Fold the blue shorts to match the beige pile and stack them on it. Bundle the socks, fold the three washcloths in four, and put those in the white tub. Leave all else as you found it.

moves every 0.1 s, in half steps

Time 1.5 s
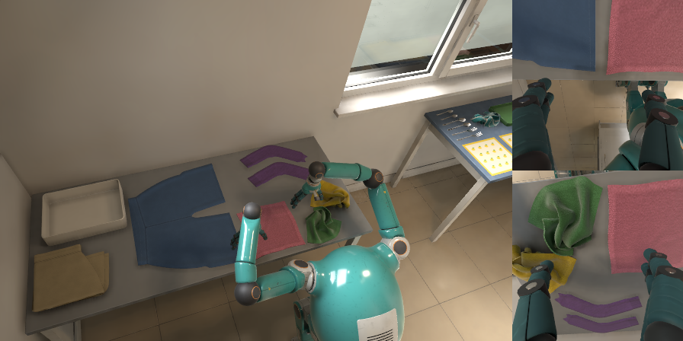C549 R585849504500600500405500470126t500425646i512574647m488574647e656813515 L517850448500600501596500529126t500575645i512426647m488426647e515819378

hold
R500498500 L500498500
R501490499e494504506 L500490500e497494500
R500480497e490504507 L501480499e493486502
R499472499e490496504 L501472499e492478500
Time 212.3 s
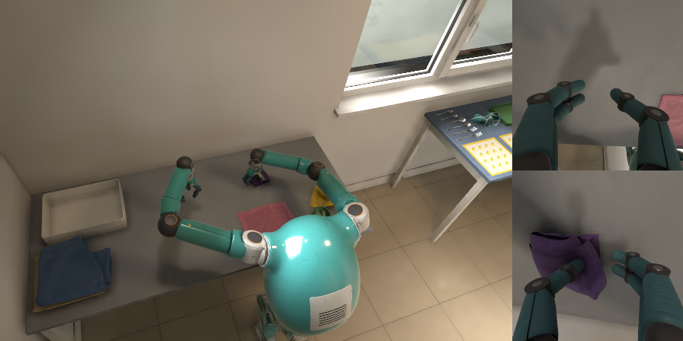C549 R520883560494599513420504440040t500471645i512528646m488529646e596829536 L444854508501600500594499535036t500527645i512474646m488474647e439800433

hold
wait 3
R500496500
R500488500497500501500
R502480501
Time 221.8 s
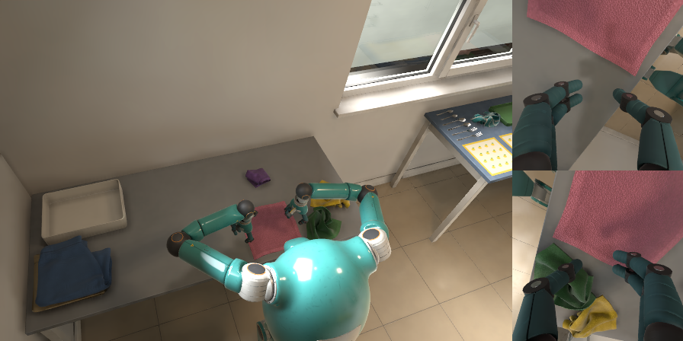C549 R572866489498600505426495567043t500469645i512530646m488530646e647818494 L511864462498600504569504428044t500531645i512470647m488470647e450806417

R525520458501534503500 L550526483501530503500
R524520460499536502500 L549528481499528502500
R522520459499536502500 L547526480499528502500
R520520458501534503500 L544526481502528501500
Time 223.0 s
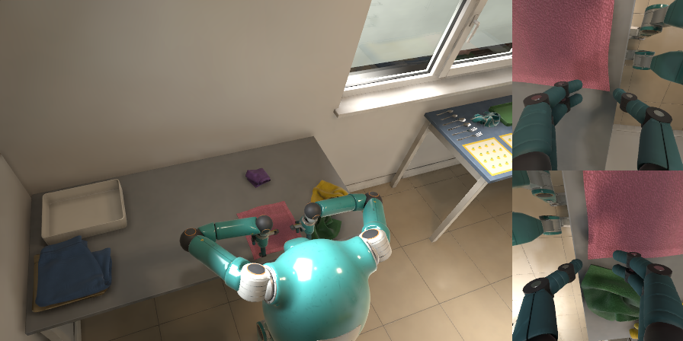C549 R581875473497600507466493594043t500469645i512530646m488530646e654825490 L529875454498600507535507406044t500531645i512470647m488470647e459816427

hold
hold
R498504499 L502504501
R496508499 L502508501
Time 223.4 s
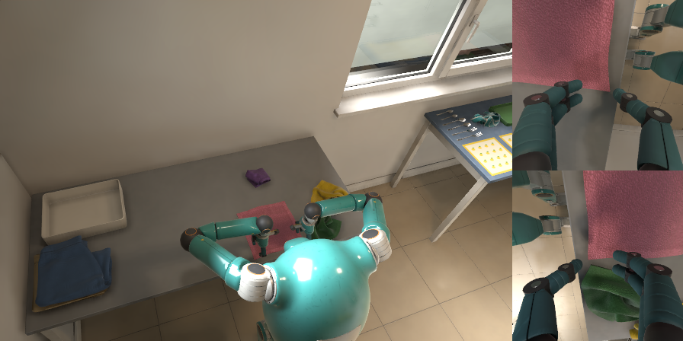C549 R581875473497600507465493594043t500469645i512530646m488530646e654825490 L529875454497600507535507406044t500531645i512470647m488470647e460817428

R494514498 L502514501
R494516498 L503516499
R494518498 L503518499
R494520498 L502520501
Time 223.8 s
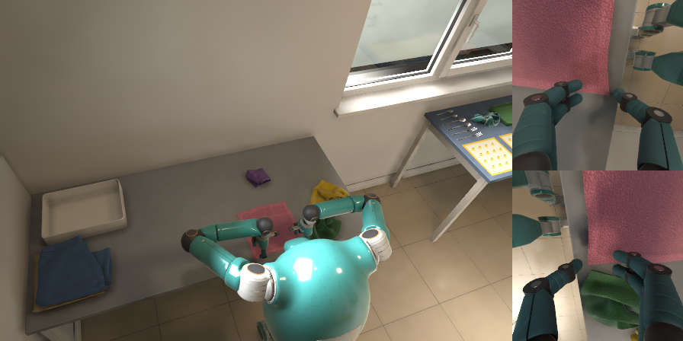C549 R579879472497600507465493594043t500469645i512530646m488530646e653828489 L530879454497600506535507406044t500531645i512470647m488470647e460819427

R494522498 L502522501
R496524499 L503522499
R498524499 L503522499
R500522500 L502522501
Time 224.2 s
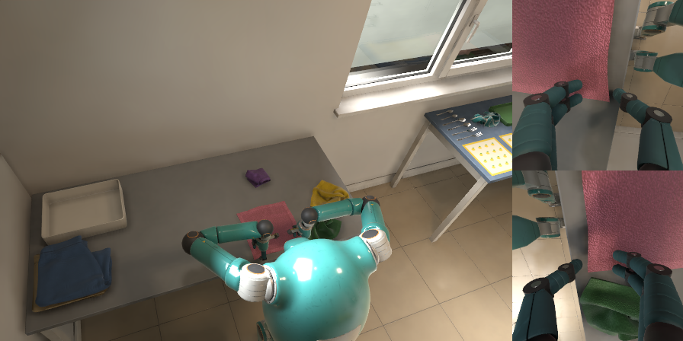C549 R578883472497600507465493594043t500469645i512530646m488530646e652830488 L530883454497600506535507407044t500531645i512470647m488470647e461821427

R500520500 L500522500
R500518500 L498520499
R500516500 L500514500
R500512500 L500510500
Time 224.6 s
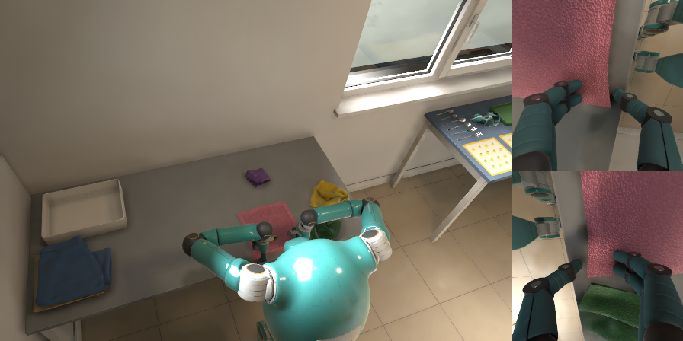C549 R578887472497600507465493594043t500469645i512530646m488530646e653832487 L530887454497600506535507406044t500531645i512470647m488470647e461824426

L500506500
hold
Rm500500501
Rt500499501
Rt500503501i500496500m500497500 Lt500497501i500504500m500504500
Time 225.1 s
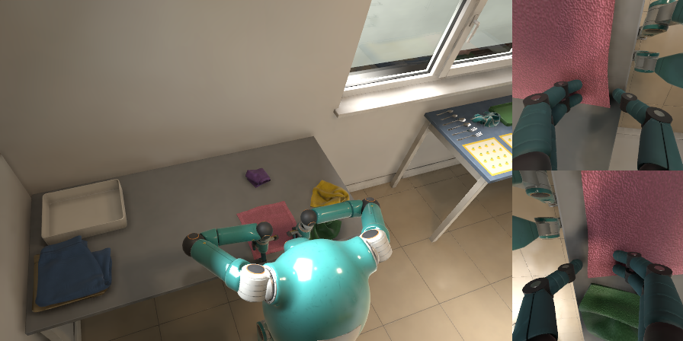C549 R578887472497600506465493594043t500469645i512530646m488530647e653832487 L530887454498600506535506406044t500530645i512470647m488470647e461824426

R499506504502500501500t500504501i500495500m500495500 L499504504504500501500t500496501i500505500m500505500
R498506506506500502500m500495500 L498504506506500502500t500496500i500505500m500505500
R497506508t500505500i500495500m500495500 L497506508506500502500t500495500i500505500m500505500
R497506509508502503500i500495500m500495500 L497506509508500503500t500494500i500505500m500505500
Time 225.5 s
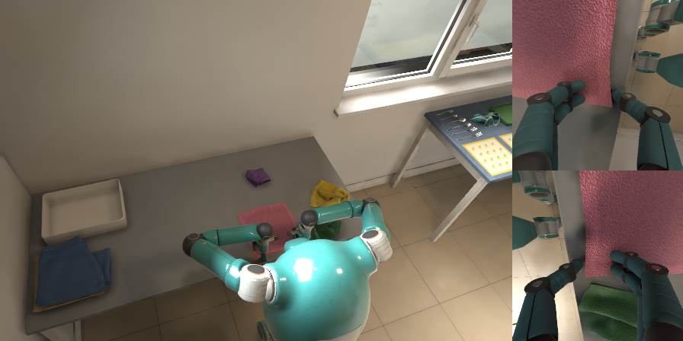C549 R578887472497600507465492593039t500470646i512526646m488526647e653832487 L531887454497600508534508406038t500530646i512474647m488474647e461824426

R496508511508502503500i500495500m500495500 L494506511508500503500i500505500m500505500
R499508510508500501500t500505500i500495500m500495500 L494506511507498504500t500495500i500505500m500505500
R498508512508500501500i500495500m500495500 L494506511507498504500t500495500i500505500m500505500
R497508514509502503500t500505500i500495500m500495500 L494506511508500503500t500495500i500505500m500505500
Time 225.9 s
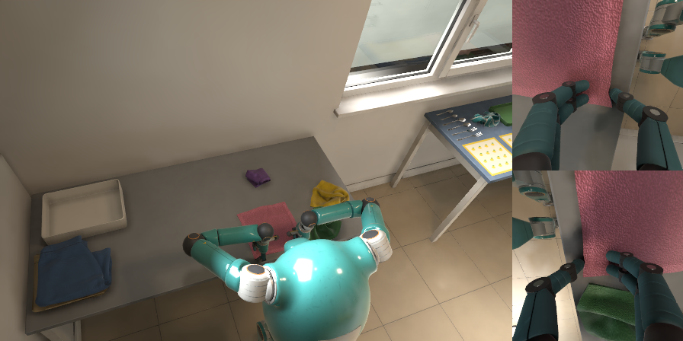C549 R578887473496599511465489593030t500472646i512519646m488519647e652832487 L530887455496599511534512407028t500526646i512481647m488480647e462824426

R497508514509502503500t500505500i500495500m500495500 L494508511508500503500t500495500i500505500m500505500
R498510512508500503500t500505500i500495500m500495500 L495508509507500504500t500495500i500505500m500505500
R498510512508500503500t500505500i500495500m500495500 L494508511507500504500t500495500i500505500m500505500
R498510512509502503500t500505500i500495500m500495500 L494508511508500503500t500495500i500505500m500505500
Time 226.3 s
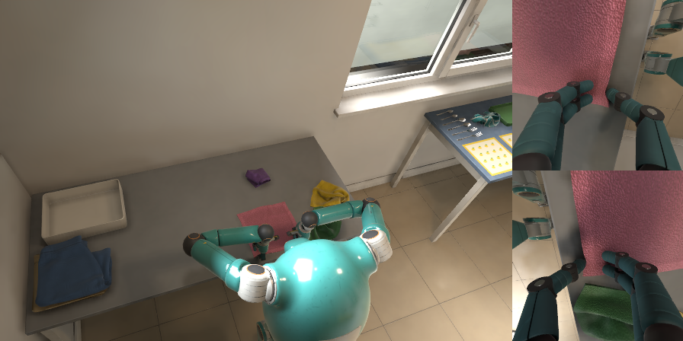C549 R577887474494599514465485593023t500474646i512514647m488514647e653832487 L530887456494599515534516407017t500521645i512487647m488486647e462824426

R497510514510502501500t500505500i500495500m500495500 L494506511508498503500t500496500i500505500m500505500
R497510514508500501500t500505500i500495500m500494500 L495506509508498503500t500496501i500505500m500505500
R498510512508500503500t500504500i500495500m500494500 L495506509507500504500t500496501i500505500m500506500
R498510512508502503500t500504501i500495500m500494500 L495506509t500496501i500505500m500506500
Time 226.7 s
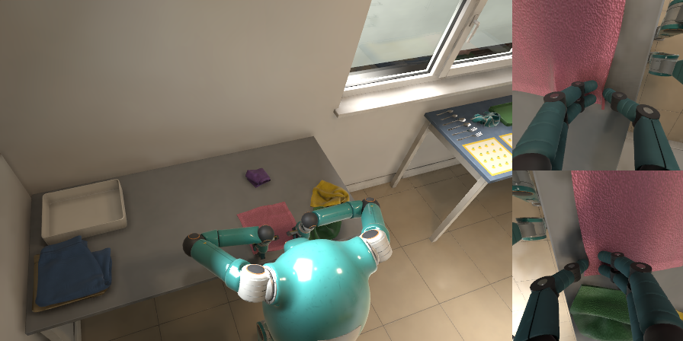C549 R577887475493598518466481592012t500479645i512508647m488507647e653832487 L529887458493598520534521408006t500515645i512492647m488492647e462824426

Rt500504501i500495500m500494500 L496506507504500501500t500496501i500506500m500506500
Rt500503501i500495500m500494500 Lt500495500i500506499m500506499
Rt500504500i500495499 Lt500495500i500506499
Rt500504500m500497499 Lt500494500
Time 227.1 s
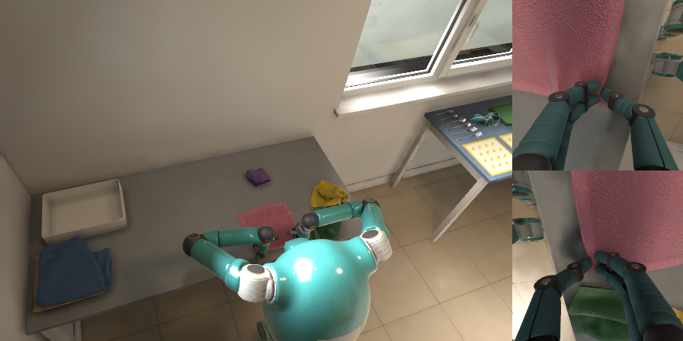C549 R577887476492598520466479592003t500483645i512503647m488502648e653833487 L529887458493598521533522408000t500512646i512495648m488496647e462824426

Rt500504501i500497500 Lt500488495i500511495m500510495
Rt500504501 Lt500477488i500520490m500519490
R501506503502500501500t500504500 Lt500470480i500527484m500526485
Rt500505500 Lt500471482
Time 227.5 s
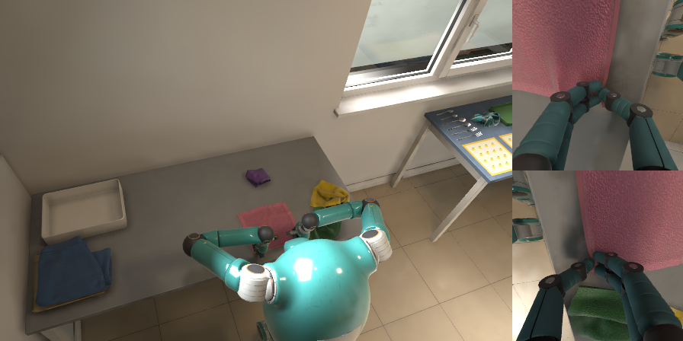C549 R577887476492598520466479592000t500487645i512501647m488502647e653833487 L529887459493597521534523409000t500508645i512497647m488498647e462824426

Rt500505500
Rt500505500 Lt500474483
Rt500501499
Rt500510495i500492496m500491496
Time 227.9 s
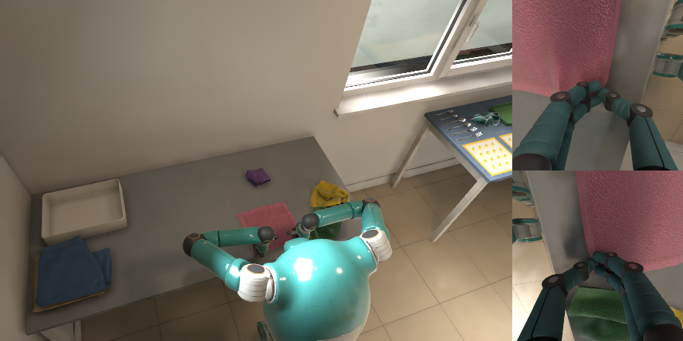C549 R577887476492597521466478592000t500489646i512501647m488501647e653833487 L529887459493597522534523409000t500507644i512498647m488500646e462824426

Rt500521489i500483491m500483491
R502504501t500529482i500477486m500476486 L498500499
R502498501t500524485 L498496499
R502492501 L498492499
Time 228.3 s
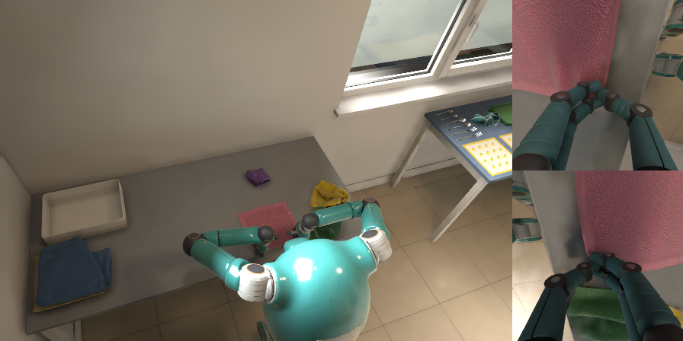C549 R577886477492598521466478592000t500496643i512497645m488496645e653833487 L529887459493597521534523409000t500506643i512498647m488506643e462824426

R501488503 L497486501t500475484m500516490
R501482503m500482488 L497482501
R499480502 L499480502
R500480500 L500482500t500480487i500517489
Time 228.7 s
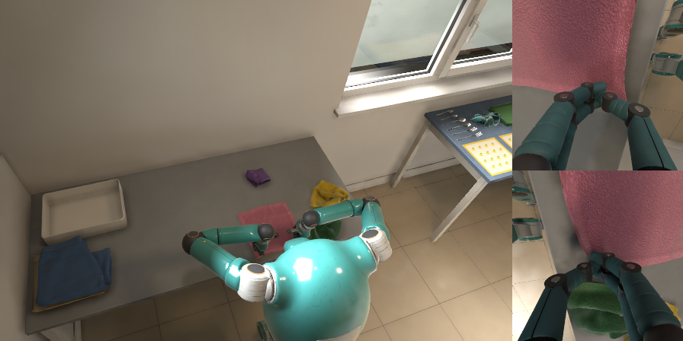C549 R577883477492597521466478592000t500496643i512497645m488495645e653831488 L529882459492597521534523409000t500502642i512505644m488506643e461822427

R500484500 L500484500
R499486502 L500486500
R499490502 L499490502t500487493i500508494m500506495
R500494500 L499494502
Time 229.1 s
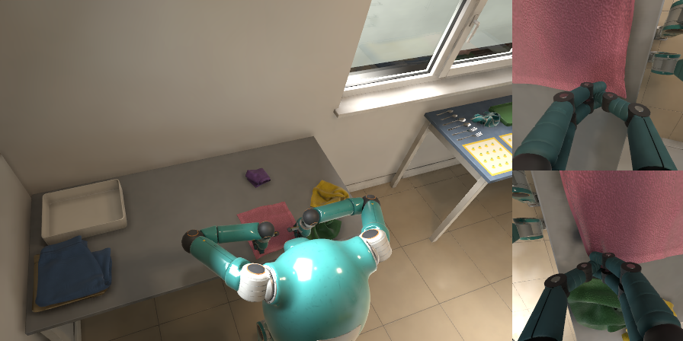C549 R577880477492598521466478592000t500496643i512497645m488495645e652829489 L528880459492597521534523409000t500502642i512503644m488505643e461820428

Lt500485491i500510493m500508494
Lt500484490i500512492m500510493
Lt500490494i500508495m500506497
Lt500495496i500504497m500502498
Lt500501499i500497500m500495501
L503502499496500499500t500516502i500482502m500480503
L503502499494500498500t500526504i500475503m500470505
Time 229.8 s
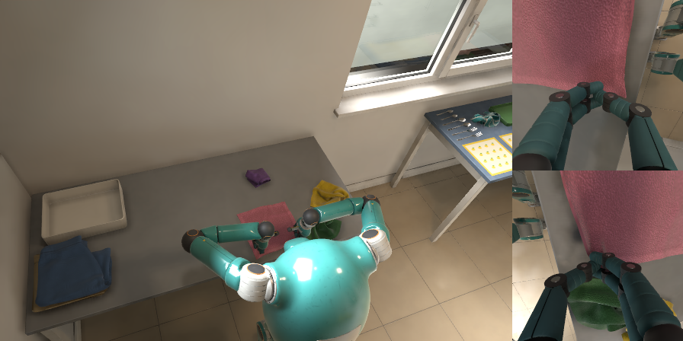C549 R577880477492597521466478592000t500496643i512497645m488495645e652829489 L529880459493598520534521408000t500503640i512498644m488501642e461820428

L500500500494500498500t500528504i500470503m500472505
L500502500492500497500t500520502m500479502
L500504500491500497500
L502504501491500497500t500504501
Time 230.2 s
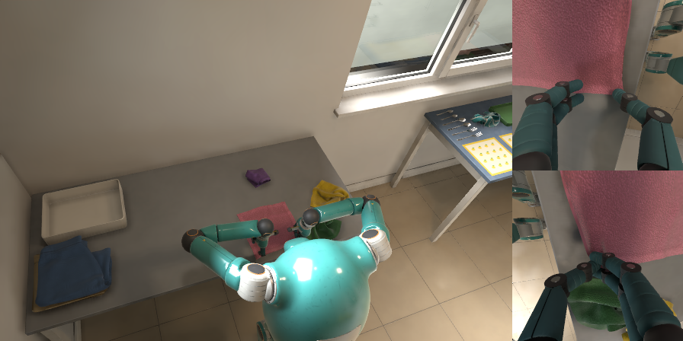C549 R577880477492598521466478592000t500496643i512497645m488495645e652829489 L529880459495599515534516407044t500532645i512470647m488471647e461819428

L502504501492500497500
L501504498492500497500t500499500i500500499m500500499
L501506498491500497500
L500508500491500497500i500501500
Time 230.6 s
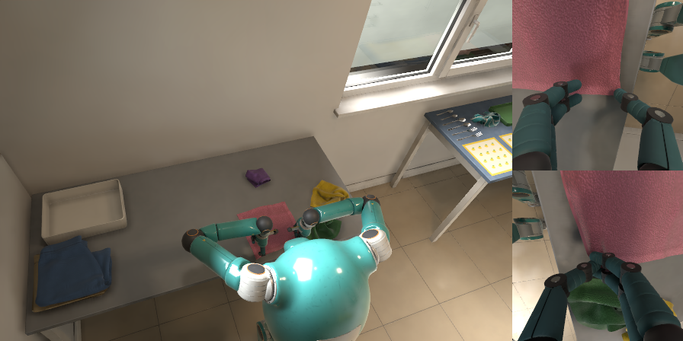C549 R577880477492598521466478592000t500496643i512497645m488495645e652829489 L529881459497600508534509406046t500532645i512469647m488469647e461819428

L500508500491500497500t500499500i500501500m500501500
L500508500492500497500
L500508500492500497500
L500508500494500498500
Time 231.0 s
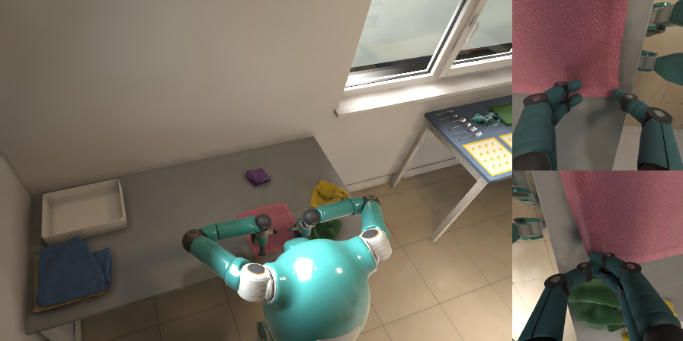C549 R577880477492598521466478592000t500496643i512497645m488495645e652829489 L529882459498600503534503406044t500531645i512470647m488470647e461820428

L501508498494500498500
hold
hold
hold
L498502499
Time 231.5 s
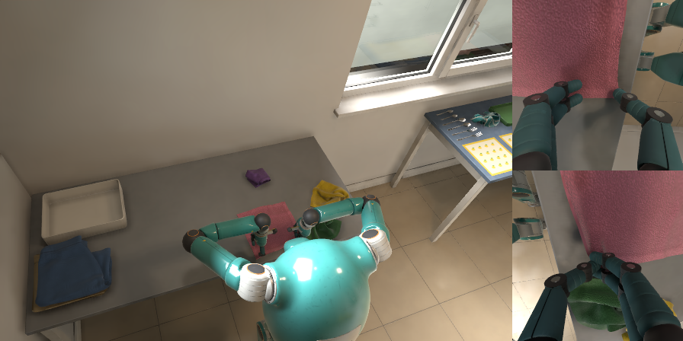C549 R577880477492598521466478592000t500496643i512497645m488495645e652829489 L529884458500600500534500406044t500531645i512470647m488470647e461820428

L498504499
L500506500
L500508500
L500508500
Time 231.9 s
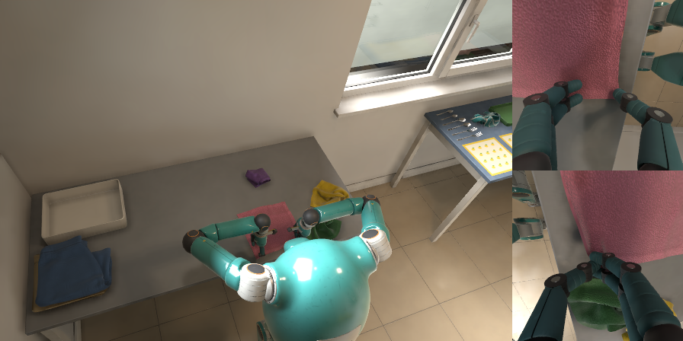C549 R577880477492598521466478592000t500496643i512497645m488495645e652829489 L529884458500600500534500406044t500531645i512470647m488470647e461821428

L500508500
L500508500
L500508500
L500508500
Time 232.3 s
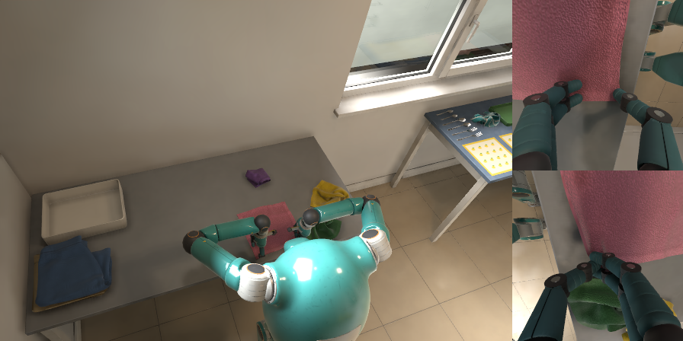C549 R577880477492598521466478592000t500496643i512497645m488495645e652829489 L529886458500600500534500406044t500531645i512470647m488470647e462822427

hold
hold
L500502500
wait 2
L500504500504500501500
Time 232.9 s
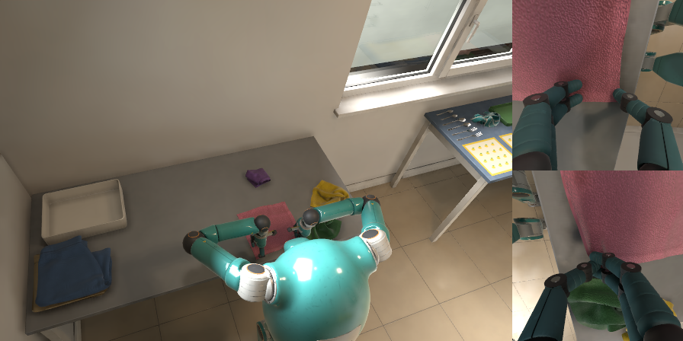C549 R577880477492598521466478592000t500496643i512497645m488495645e652829489 L529887458499600500534500406044t500531645i512470647m488470646e462822427

L500504500506500502500
L500502500506500502500m500499500
hold
hold
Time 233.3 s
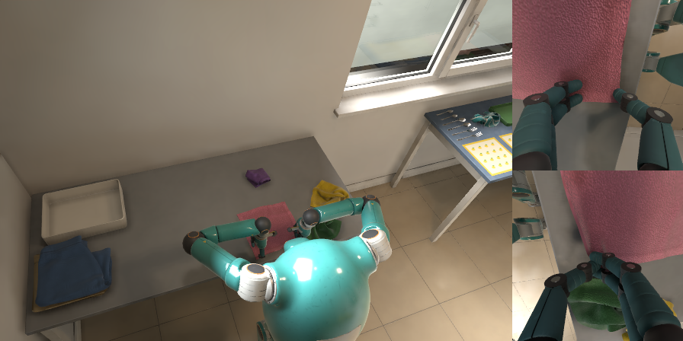C549 R577880477492598521466478592000t500496643i512497645m488495645e652829489 L529887458498600503534504406044t500531645i512470646m488470646e462822427

L499504504t500496500i500504500m500504500
L498504506i500505500
L497504508t500495500i500505500m500505500
L497504508t500495500i500505500m500504500
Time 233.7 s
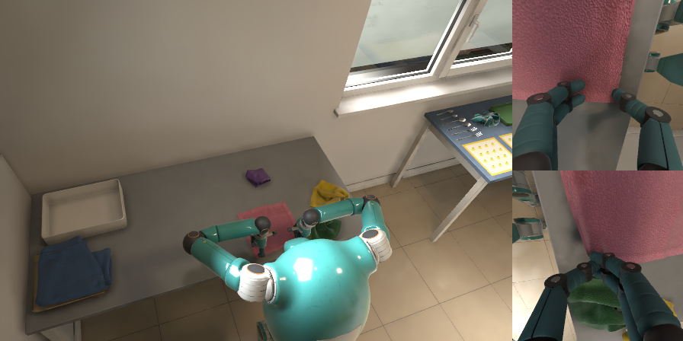C549 R577880477492598521466478592000t500496643i512497645m488495645e652829489 L529887459498600503534503406037t500529645i512475646m488474646e462822427

L498504506i500505500m500504500
L498504506t500495500i500505500m500504500
L497504508i500505500m500504500
L497504508t500496500i500505500m500504500
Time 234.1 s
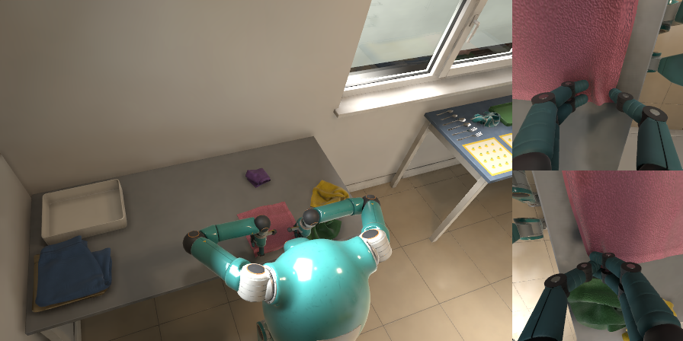C549 R577880477492598521466478592000t500496643i512497645m488495645e652829489 L529887460498600503534503406028t500525645i512480647m488479646e462822428

L497504508t500495500i500505500m500504500
L497504508i500505500m500504500
L496504507t500495500i500505500m500504500
L496504507t500495500i500505500m500504500
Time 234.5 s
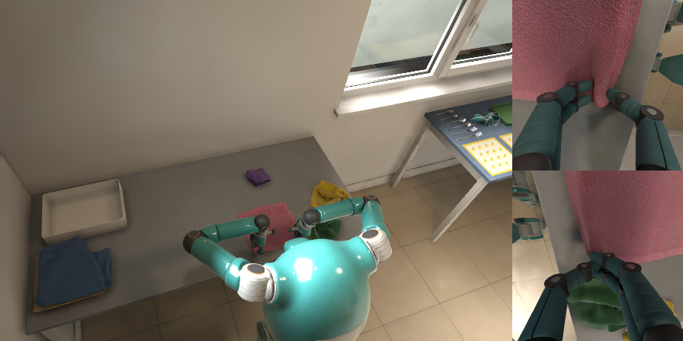C549 R577880477492598521466478592000t500496643i512497645m488495645e652829489 L528887461498600503534504406020t500521645i512484647m488483646e462822428

L497504508500500500500i500505500m500504501
L498504506t500495500i500505500m500503501
L498504506t500495500i500505500m500504500
L496504505t500495500i500505500m500505500
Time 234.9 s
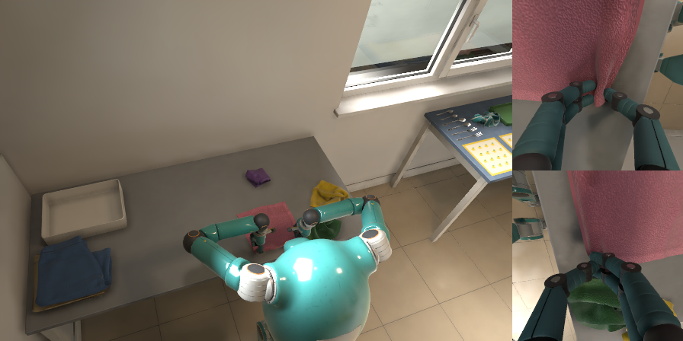C549 R577880477492598521466478592000t500496643i512497645m488495645e652829489 L528887463499600503534503406012t500517646i512489647m488488646e462821428

Lt500499500i500506500
Li500506499m500505500
Lt500499499i500507499m500506500
Li500508499m500506500
